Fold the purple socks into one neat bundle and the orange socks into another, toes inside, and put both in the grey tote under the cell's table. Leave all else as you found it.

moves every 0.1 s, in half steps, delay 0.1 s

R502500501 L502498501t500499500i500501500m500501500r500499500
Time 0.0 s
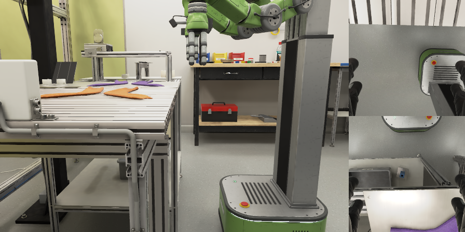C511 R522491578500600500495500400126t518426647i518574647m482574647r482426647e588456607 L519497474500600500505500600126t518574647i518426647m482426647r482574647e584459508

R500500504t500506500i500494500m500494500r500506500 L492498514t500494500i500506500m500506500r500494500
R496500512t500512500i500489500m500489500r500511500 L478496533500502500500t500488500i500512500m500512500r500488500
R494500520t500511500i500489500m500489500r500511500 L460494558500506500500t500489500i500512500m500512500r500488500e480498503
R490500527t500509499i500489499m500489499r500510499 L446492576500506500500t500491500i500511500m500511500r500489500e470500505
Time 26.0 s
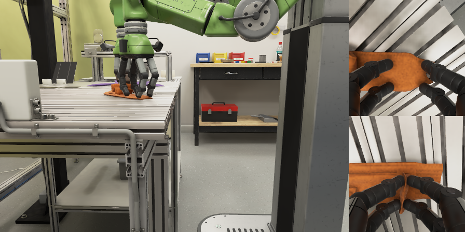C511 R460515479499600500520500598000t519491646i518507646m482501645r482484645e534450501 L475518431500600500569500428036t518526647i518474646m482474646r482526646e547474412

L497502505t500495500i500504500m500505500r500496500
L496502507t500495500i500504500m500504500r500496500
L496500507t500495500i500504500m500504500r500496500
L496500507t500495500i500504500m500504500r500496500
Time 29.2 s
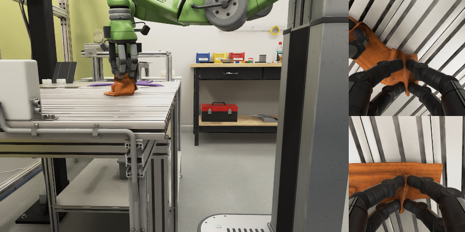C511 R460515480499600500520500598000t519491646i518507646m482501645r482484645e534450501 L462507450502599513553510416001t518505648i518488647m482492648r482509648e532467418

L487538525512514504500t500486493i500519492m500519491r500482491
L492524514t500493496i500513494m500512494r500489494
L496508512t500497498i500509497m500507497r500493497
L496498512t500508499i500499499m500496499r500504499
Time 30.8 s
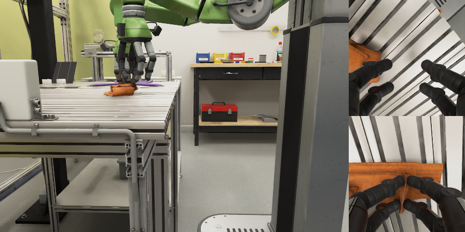C511 R460515479500600500520500598000t519491646i518507646m482501645r482484645e534450501 L475507434500600501568501427037t519526646i518473647m482474646r482527646e546467413

Li500501500
hold
hold
R504478493498490499500e500502500 L492496480500514500500e498486499
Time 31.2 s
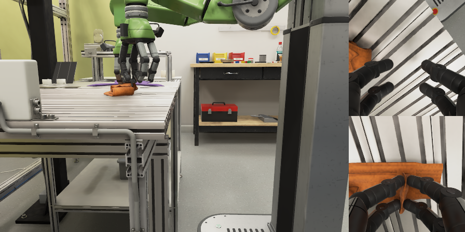C511 R460515479500600500520500598000t519491646i518507646m482501645r482484645e534450501 L476507433501600500570500428037t519526646i518474647m482474646r482527646e547467412

R503456486496482498500e493494496 L483492459500528500500
R501436473493474496500e486488492 L471488439499540502500
R503430461491468495500e487494495 L465488429499550502500e476486494
R501436446491464495500e475492482 L462486423499554502500
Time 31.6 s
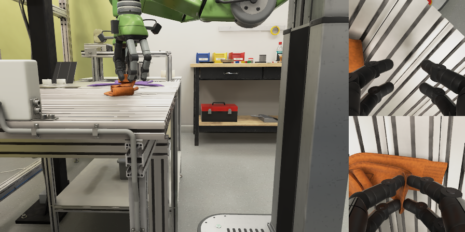C511 R460504474502600496503504600000t519491646i518507646m482501645r482484645e532449500 L470506422500600500548500412037t519526646i518474647m482474646r482527646e543465412

R503452436490462497500e473494479 L463484421499554502500e467482489
R504482429490464497500e475508475 L463486421499556502500e464486487
R503502431489464499500e476514476 L462484423499554502500e463480485
R504532441489464499500 L471488439497544501500e468484488
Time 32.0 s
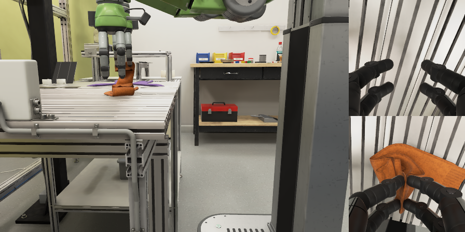C511 R460498462505599491480510597000t519491646i518507646m482501645r482484645e529449496 L463503408500600501515501401037t519526646i518474647m482474646r482527646e538462410

R503550452488464501500 L479490455497532501500
R504556468490470502500 L490494476497518501500
R504548480490478502500t500510495r500511496 L497496494499506502500
R507530488495488502500t500505497i500492496m500496497r500508498
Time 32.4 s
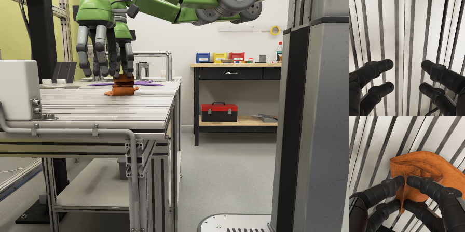C511 R461509452508599485456517588000t519491646i518507646m482501645r482484645e526454493 L459502399500600500495500400037t519526646i518474647m482474646r482527646e533460407

R507510490t500501499i500499499m500504500r500506500
R507496490t499492500i500511500m500516501r500498501 L504498502
R508488489t499485500i500518500m500523501r500490501
R506468494t499482500i500521500m500524501r500486501
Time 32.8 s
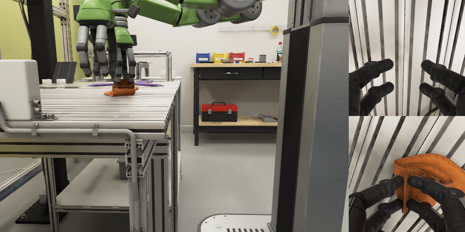C511 R462510450508599485455517587015t518483646i518515646m482514646r482483646e526455492 L459502400500600500496500400037t519526646i518474647m482474646r482527646e533460407

R503450504500504500500t500490500i500512500m500513501r500490500
R500454538505520498500r500496500
R500472572512538499500i500500501
R497492596514550499500m500499500
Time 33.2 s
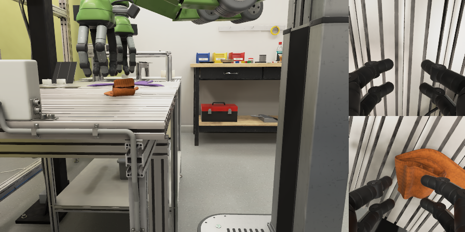C511 R462502454507599486463515592038t518473646i518527646m482527647r482474646e527452493 L459502399500600500496500400037t519526646i518474647m482474646r482527646e533460407

R497504600516552500500t500501500
R496512602515554501500i500499500
R497514598514554503500e518522526 Le498498499
R499510583512546502500
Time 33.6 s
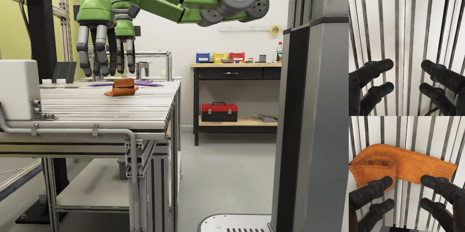C511 R461503474502600494499506600036t518474646i518526647m482526647r482474646e531453499 L459502400500600500496500400037t519526646i518474647m482474646r482527646e533460407

R499508561510532503500
R500504534506518501500
hold
hold
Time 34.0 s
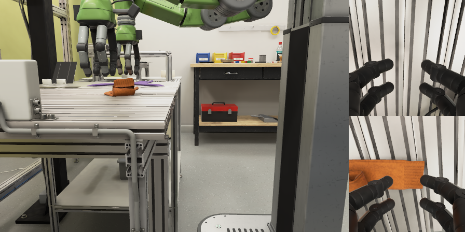C511 R460504485501600499520501598036t518474646i518526647m482526647r482474646e534456503 L459502400500600500496500400037t519526646i518474647m482474646r482527646e533460407

hold
R496520498502500501500
R493542501
R493554501
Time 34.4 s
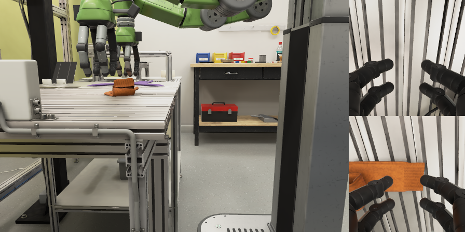C511 R460507485501600500520500598036t518474646i518526647m482526647r482474646e534457502 L459502400500600500496500400037t519526646i518474647m482474646r482527646e533460407

R495552502
R497542501501500503500
R500528500t500502500i500497500m500497500r500503500
R502514496t500504500i500494500m500495500r500505500
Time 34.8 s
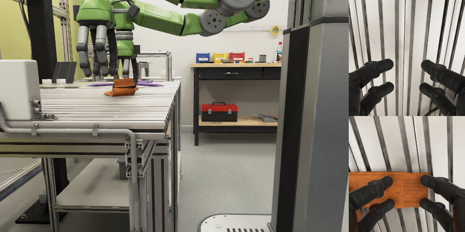C511 R458518485500600501520499598035t518475646i518526647m482526647r482475646e533462502 L459502400500600500496500400037t519526646i518474647m482474646r482527646e533460408

R501504494
R501502494t500504500i500494500m500495500r500505500
R499502493t500504500i500495500m500495500r500504500
R499502493t500504500i500495500r500504500
